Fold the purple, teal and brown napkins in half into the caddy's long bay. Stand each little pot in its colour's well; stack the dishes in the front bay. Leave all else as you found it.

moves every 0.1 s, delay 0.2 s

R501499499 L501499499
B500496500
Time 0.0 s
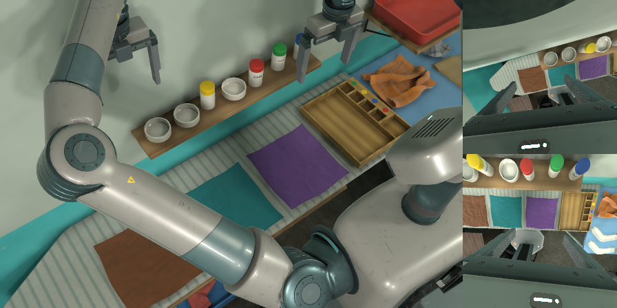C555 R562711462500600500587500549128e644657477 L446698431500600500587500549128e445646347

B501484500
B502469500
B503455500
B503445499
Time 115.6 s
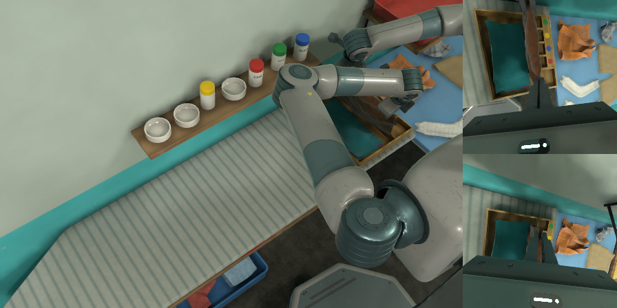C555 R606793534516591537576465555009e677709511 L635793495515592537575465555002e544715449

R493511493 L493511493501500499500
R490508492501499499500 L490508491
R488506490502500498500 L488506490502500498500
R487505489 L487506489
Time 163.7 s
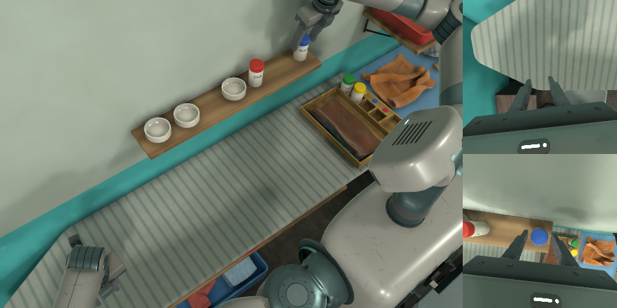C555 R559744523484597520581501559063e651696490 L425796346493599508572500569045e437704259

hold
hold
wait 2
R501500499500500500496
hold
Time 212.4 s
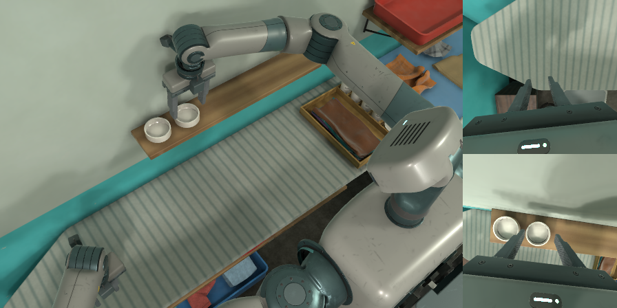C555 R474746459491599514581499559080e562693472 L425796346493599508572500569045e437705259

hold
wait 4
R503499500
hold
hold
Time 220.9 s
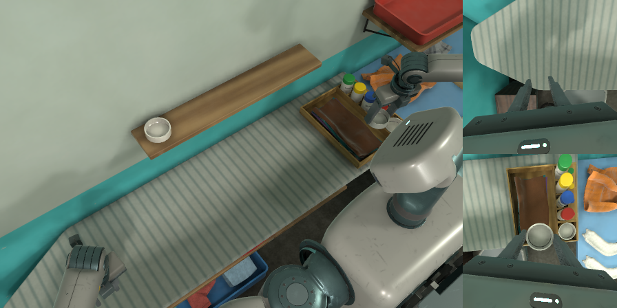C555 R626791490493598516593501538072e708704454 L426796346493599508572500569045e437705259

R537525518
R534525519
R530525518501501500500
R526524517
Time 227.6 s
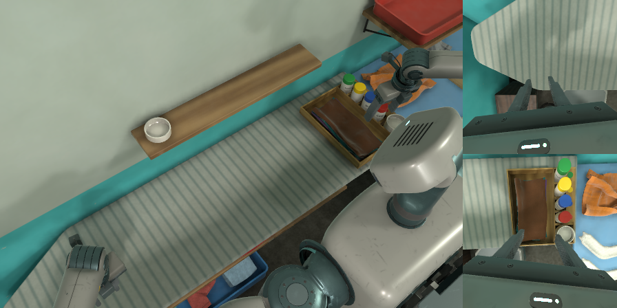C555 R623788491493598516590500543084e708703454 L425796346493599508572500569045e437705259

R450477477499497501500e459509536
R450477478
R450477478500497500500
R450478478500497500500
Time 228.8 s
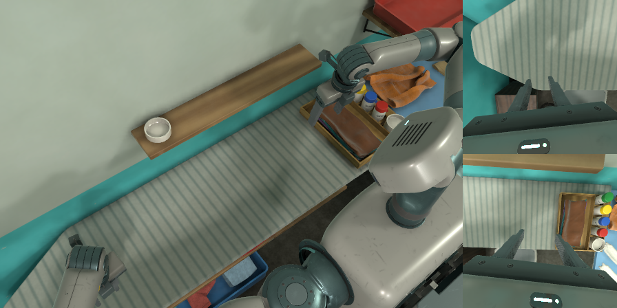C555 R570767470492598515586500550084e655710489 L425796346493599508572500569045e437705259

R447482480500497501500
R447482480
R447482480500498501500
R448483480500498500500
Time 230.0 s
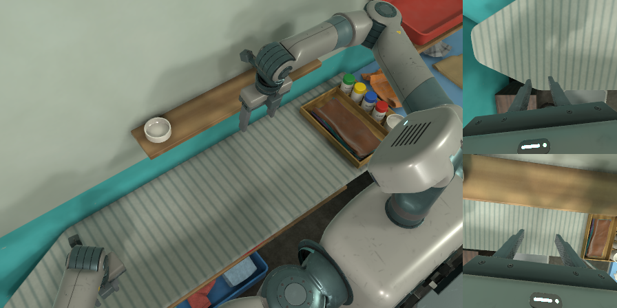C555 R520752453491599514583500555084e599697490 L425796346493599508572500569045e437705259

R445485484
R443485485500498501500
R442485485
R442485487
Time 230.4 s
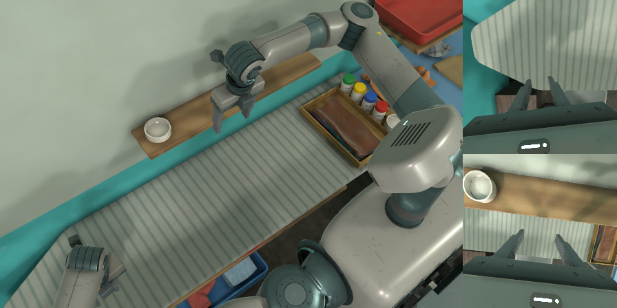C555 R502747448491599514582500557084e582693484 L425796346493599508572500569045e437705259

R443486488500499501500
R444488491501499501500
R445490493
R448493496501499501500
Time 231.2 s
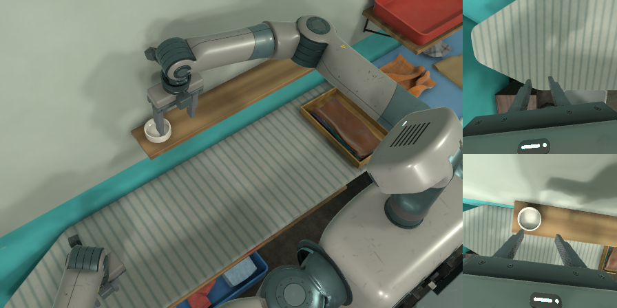C555 R466741443491599514581499559084e553688464 L425796346493599508572500569045e437705259

R479513507
R485511505
R490507503
R496503502
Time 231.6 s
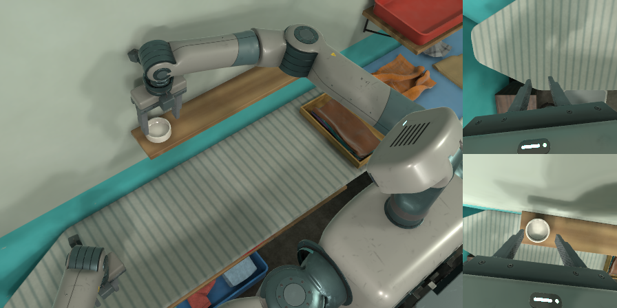C555 R457745445490599514581500559084e546689457 L425796346493599508572500569045e437705259

R499501501
hold
hold
hold
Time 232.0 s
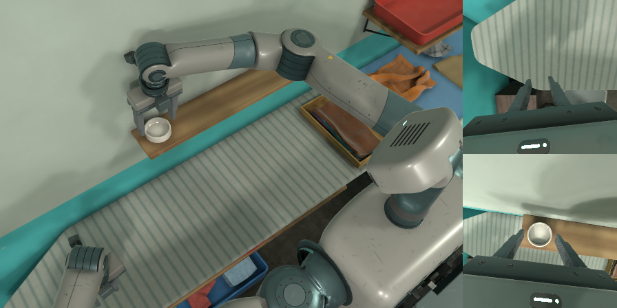C555 R454746446490598514581500559084e544691455 L425796346493599508572500569045e437705259

hold
hold
R503499500
R504498500
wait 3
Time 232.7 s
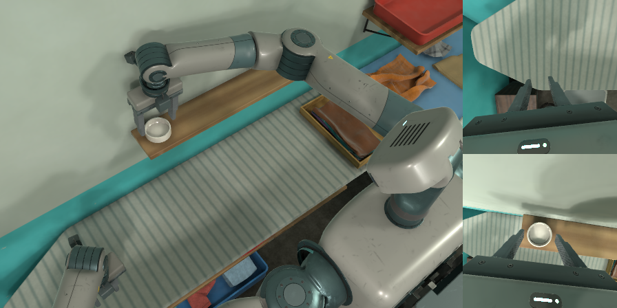C555 R455746446490598514581500559084e544691455 L425796346493599508572500569045e437705259

hold
R501501500
R501503500
R501506500
R502509500
R502511500
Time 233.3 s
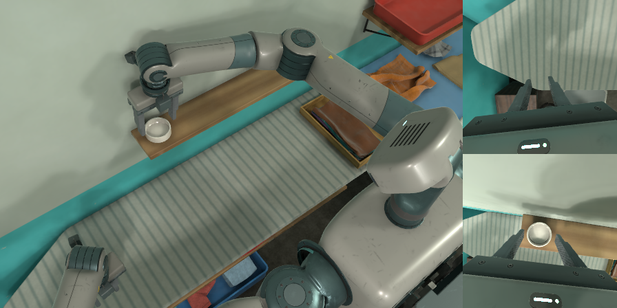C555 R455747446490598514581500559084e544691456 L425796346493599508572500569045e437705259

R501512500
R501510500
R501507500
hold
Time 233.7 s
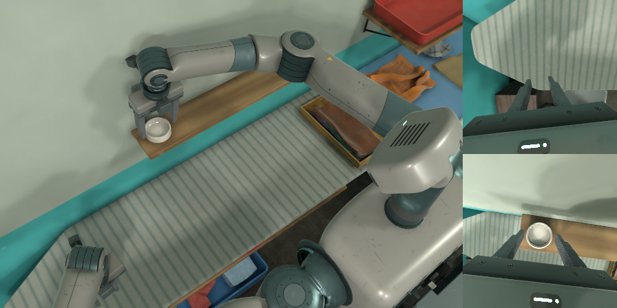C555 R455750446490598514581500559084e544693456 L425796346493599508572500569045e437705259

hold
hold
hold
R502499500499500500496
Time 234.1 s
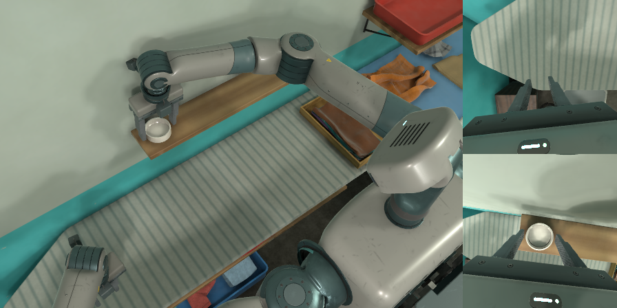C555 R454752446490598514581500559084e544694456 L425796346493599508572500569045e437705259

hold
R502499500500500500496
hold
R502499499500500500496
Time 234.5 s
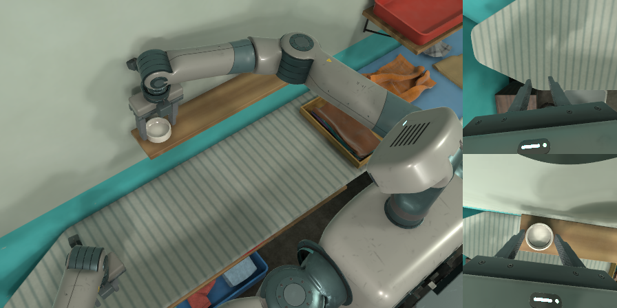C555 R454752446490599513581500559075e544695456 L425796346493599508572500569045e437705259

hold
R502499499500500500496
hold
hold
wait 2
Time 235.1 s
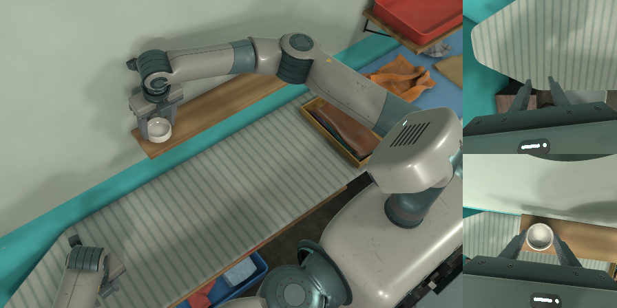C555 R454752446490599514581500559071e544695456 L425796346493599508572500569045e437705259

hold
R502497499
R502494499
R504489497500500501500
R506486495
R510487490
R515491485e504494504
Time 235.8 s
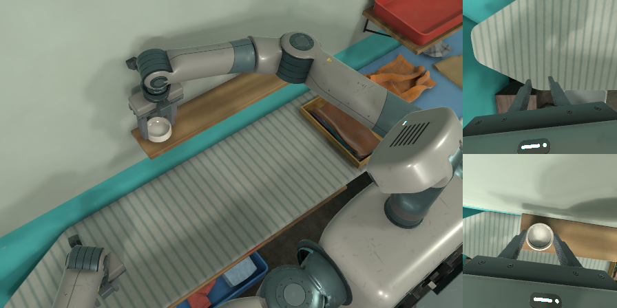C555 R455751445490599514581500559071e544694456 L425796346493599508572500569045e437705259

R522496478e508496508
R530499472500501500500
R537500468500502500500
R542500468500503499500
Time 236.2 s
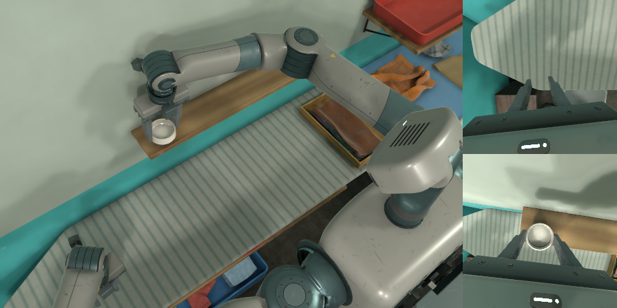C555 R459748440489598514581501559071e547692458 L425796346493599508572500569045e437705259

R540500473
R537501480499502499500
R533502488499502499500
R532502494
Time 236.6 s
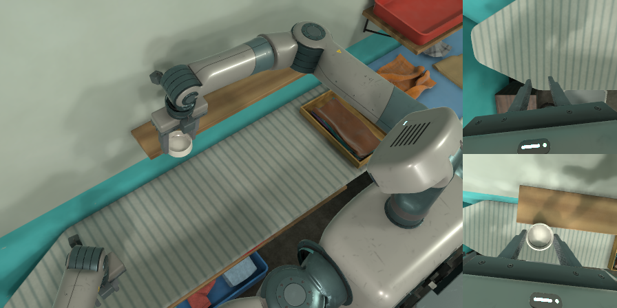C555 R471749431489598515582500557071e551692463 L425796346493599508572500569045e437705259

R533503498500502500500
R534503501500502500500e519500516
R536504503500502500500
R538504506
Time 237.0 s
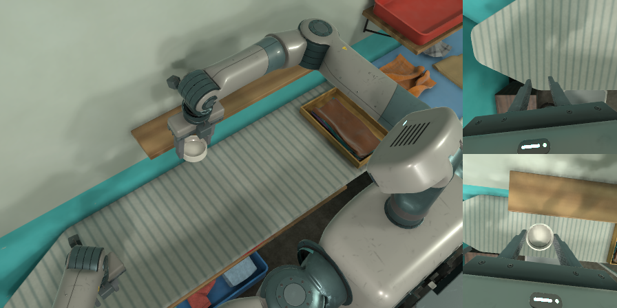C555 R481750428490598515583500555071e556693467 L425796346493599508572500569045e437705259

R539505508499502499500
R541506511
R542507513500502499500
R543508515
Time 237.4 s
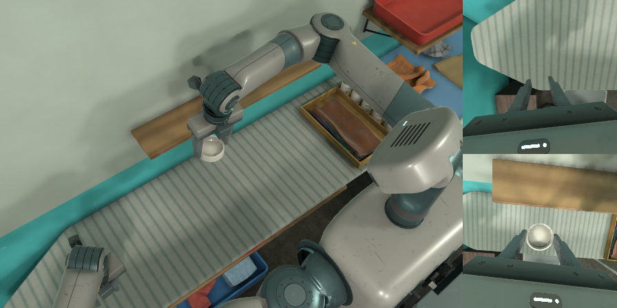C555 R494752431490598514585501553071e566694475 L425796346493599508572500569045e437705259

R545508517500501500500
R546509518500502500500
R547509520
R548510521
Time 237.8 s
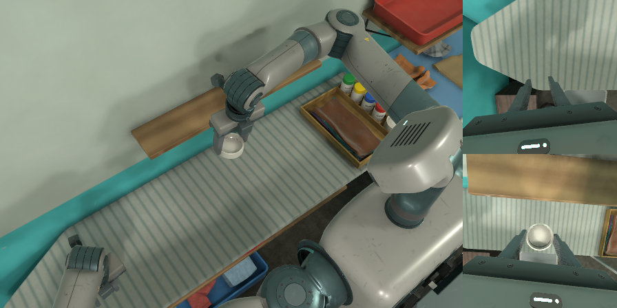C555 R506754435490598515585501552071e574696480 L425796346493599508572500569045e437705259

R549510522500501499500
R550511523500501499500
R550511524500502499500
R551511525e556506514
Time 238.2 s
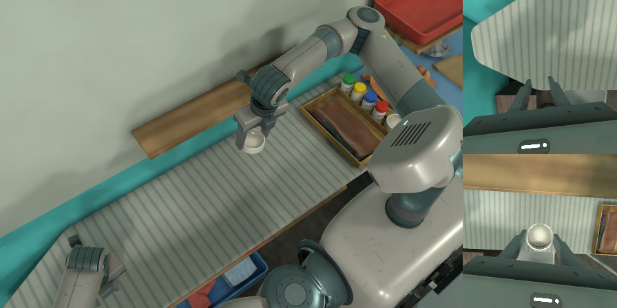C555 R521758442490598515586501551071e589699487 L425796346493599508572500569045e437705259

R551511526500502500500
R552512527
R552512527
R552512527500501500500
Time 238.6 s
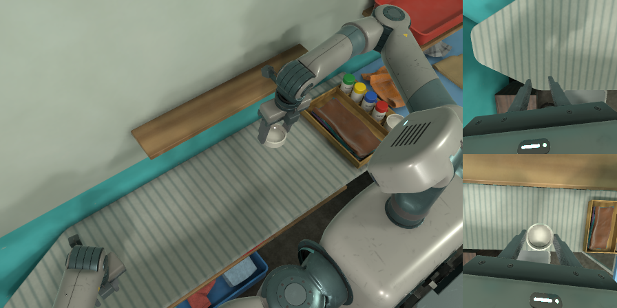C555 R537762450491598515587501550071e607702492 L425796346493599508572500569045e437705259

R552512527500502499500
R552513527
R552513527500502499500
R552513527
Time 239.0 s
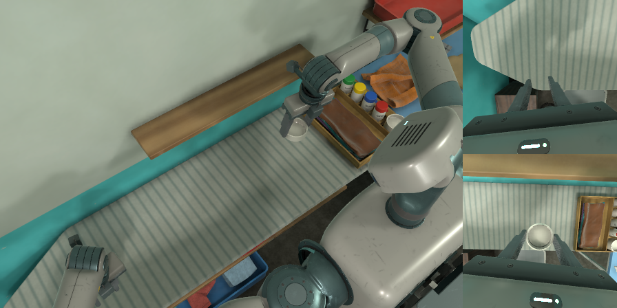C555 R553766459491598515587501548071e628705493 L425796346493599508572500569045e437705259

R552513527500502500500e568504485
R551514526e568502482
R551513526
R550514524500502500500
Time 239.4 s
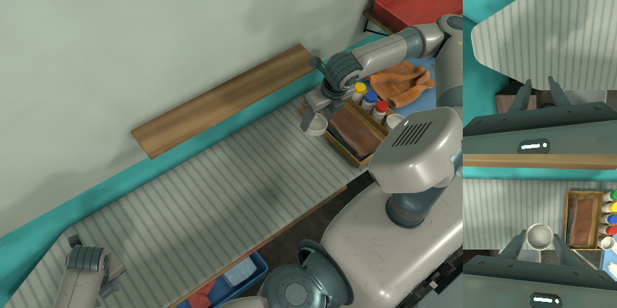C555 R569770467492599515588501547071e651708490 L425796346493599508572500569045e437705259

R549513524
R548513522501502500500
R547513521501502500500
R547513520
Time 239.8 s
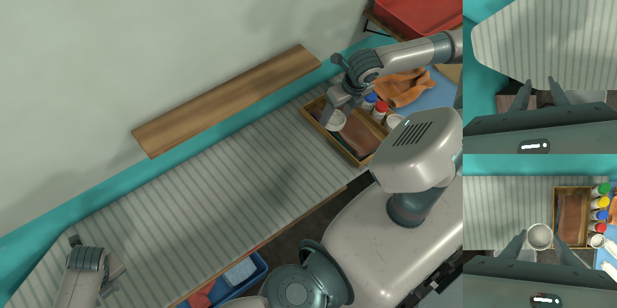C555 R587776476492599515589501545071e676708480 L425796346493599508572500569045e437705259

R546513519500502500500
R546513518500502500500
R546514517500503500500
R547514515500503500500
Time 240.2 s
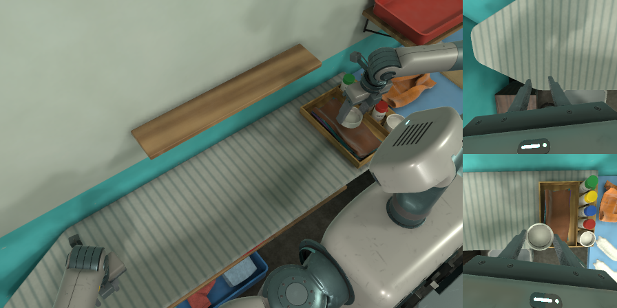C555 R599780482492598515590501544071e688708472 L426796346493599508572500569045e437705259

R547514515500503500500
R548514515500503499500
R547515515501503499500
R546516515501503499500
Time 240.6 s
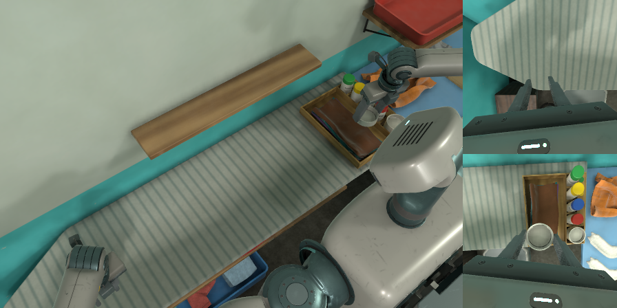C555 R616785487492599515591501541071e703705459 L426796346493599508572500569045e437705259

R544517516501503500500
R543518517
R541519518500502500500
R538521518e512498485
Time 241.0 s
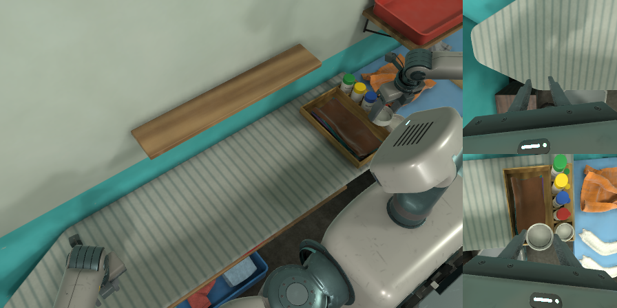C555 R629790492493598516593500538071e709703452 L426796346493599508572500569045e437705259

R534522519
R530523518
R525522517
R522522514
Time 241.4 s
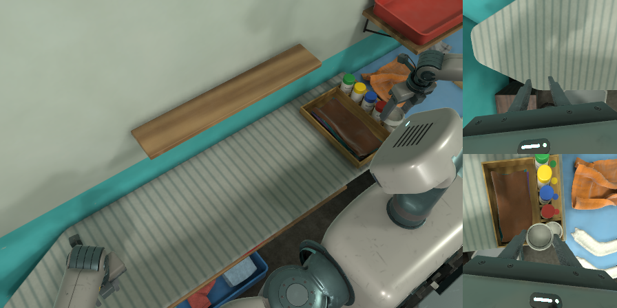C555 R640797498493599516593501537071e714702446 L426796346493599508572500569045e437705259

R517519512
R514516509
R509512506
R506508503
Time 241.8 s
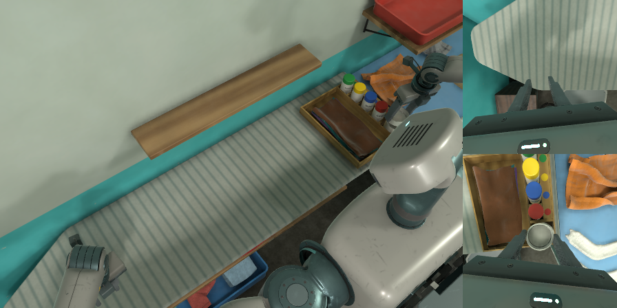C555 R647804503493599516593501537071e714702446 L426796346493599508572500569045e437705259

hold
hold
hold
hold
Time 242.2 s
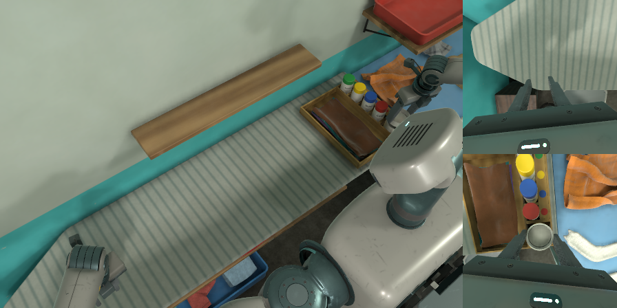C555 R649807504493599516593500537071e713702447 L426796346493599508572500569045e437705259

hold
hold
R499499499
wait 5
R501500498
hold
R502501498
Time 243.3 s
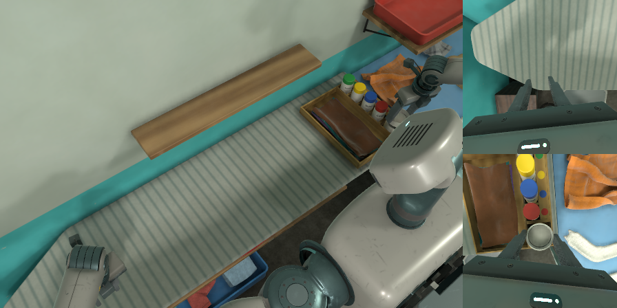C555 R649807504493599516593500537071e713702447 L426796346493599508572500569045e437705259

R501501498
R501502499
R501502499
R501503499
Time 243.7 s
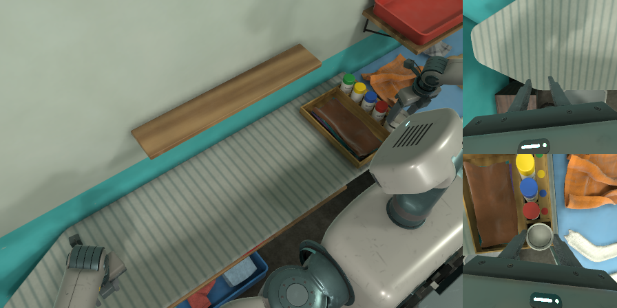C555 R649808504493598516593500537071e713702447 L426796346493599508572500569045e437705259

R501503499
R500503499
R500503499
R500503499
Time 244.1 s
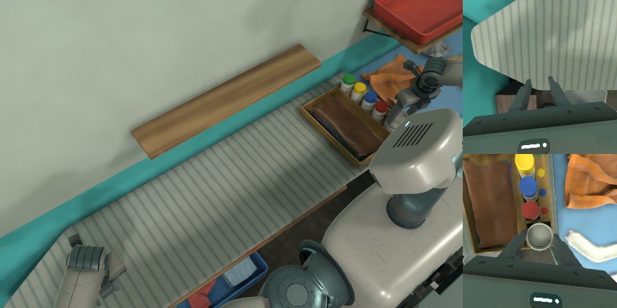C555 R649809504493599516593500537071e713702447 L426796346493599508572500569045e437705259

R500503499
R500502499
R500499499
hold
hold
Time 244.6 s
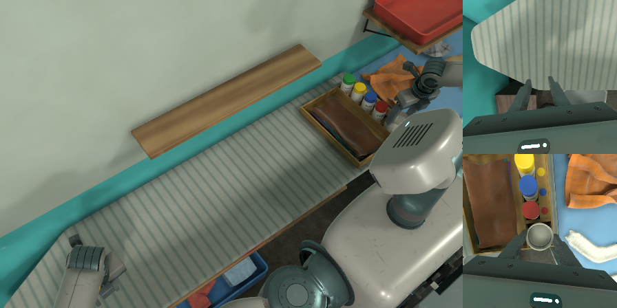C555 R649810503494598516593500537071e713702447 L426796346493599508572500569045e437705259

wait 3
R501499500500500500513
hold
hold
R500499499
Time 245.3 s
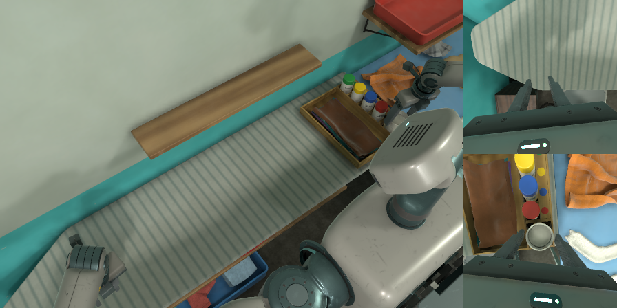C555 R649810504494599516593500537084e713702447 L426796346493599508572500569045e437705259

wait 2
R500497499
R501495499
R501490498
R501485497501501500503
R501479497
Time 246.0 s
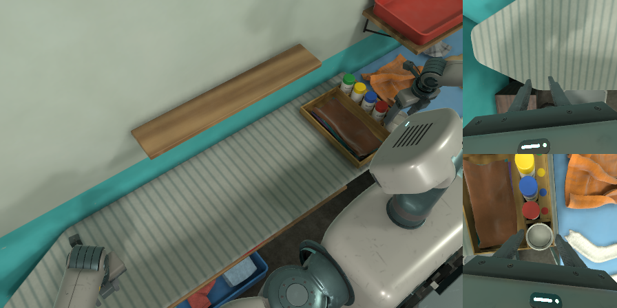C555 R649809504494599516593500537084e713702447 L426796346493599508572500569045e437705259

R500473497501501500503
R499469496
R497466496500500500505
R494463495499499500500
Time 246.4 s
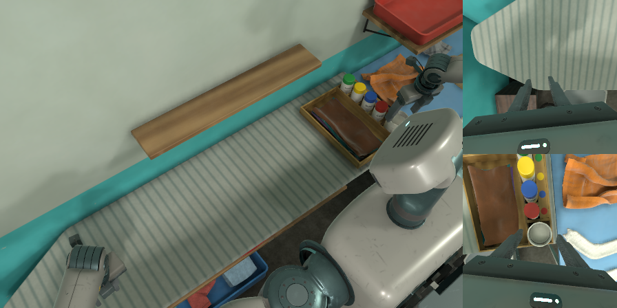C555 R649803503494598517593500536090e715701445 L426796346493599508572500569045e437705259

R491461495499499500506
R487461494499498500500
R483461493499498500505
R479462492498497499500
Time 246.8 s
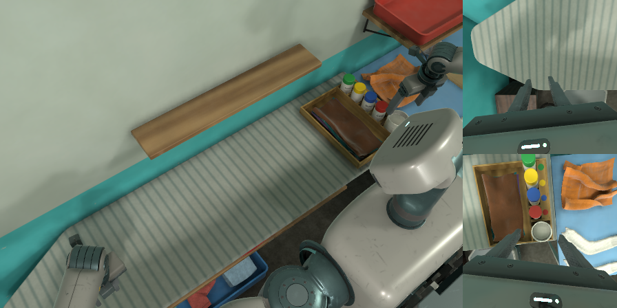C555 R647789501494598516593500537101e716699442 L426796346493599508572500569045e437705259

R475463491498496499505
R471465490497495499500
R468465490497495499506
R463467489497495498500
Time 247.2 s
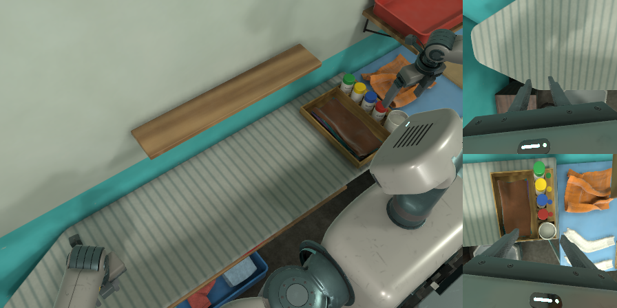C555 R640779499494599514592500540111e715699444 L426796346493599508572500569045e437705259

R460468489497494498505
R458471488497494498500
R458473489496493498503
R460477489496494499500
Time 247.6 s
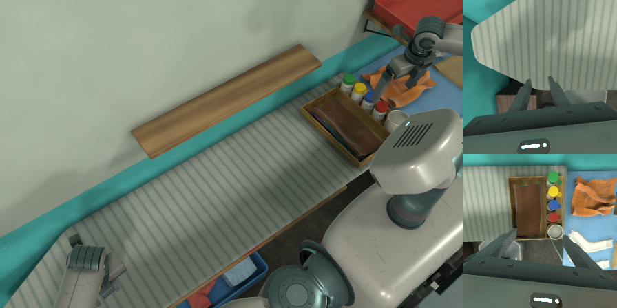C555 R628768496495599511589499545122e710701451 L426796346493599508572500569045e437705259

R463481491497494499500
R469485492497495499500
R474488493498495499503e476501523
R482492495
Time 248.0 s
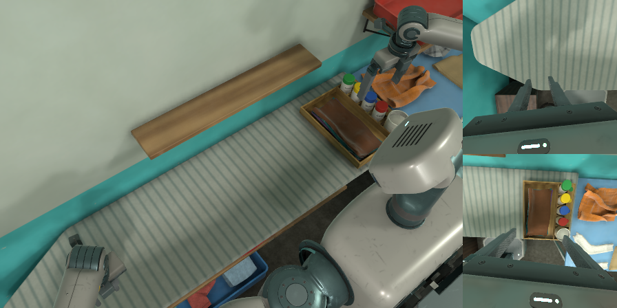C555 R616761493496600507586500551125e700704462 L425796346493599508572500569045e437705259

R488495496499498500500
R494497497
hold
hold
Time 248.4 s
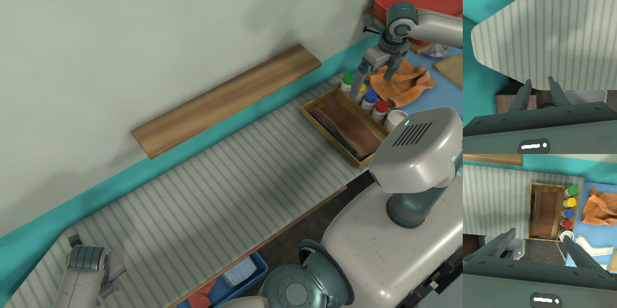C555 R609759492497600505584500554128e694704468 L425796346493599508572500569045e437705259

hold
hold
hold
hold
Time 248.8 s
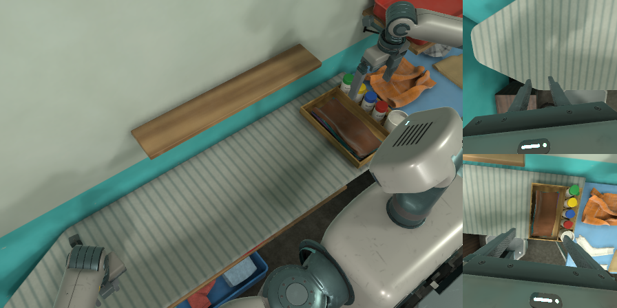C555 R609759492496600505584500554128e693704469 L426796346493599508572500569045e437705259

hold
hold
hold
hold
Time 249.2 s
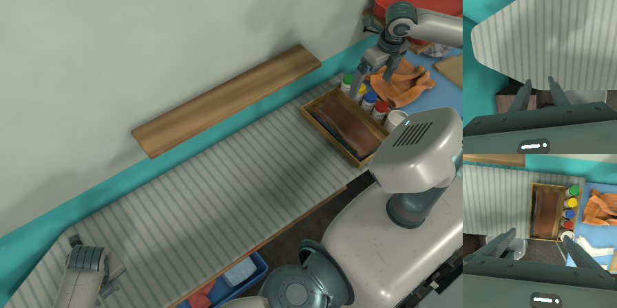C555 R609759492496600505584500554128e693704469 L425796346493599508572500569045e437705259

done
